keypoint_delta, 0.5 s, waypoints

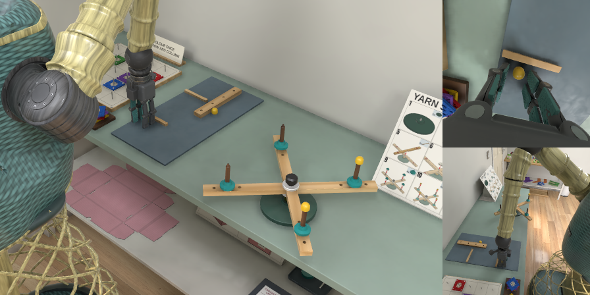R -235 1080 1594, 0 100 -1, 76 0 -66, 38. Base. Camera 1109, 1 60 80, 100 -2 0

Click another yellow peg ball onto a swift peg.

R499499499529501476471501526 B500500501
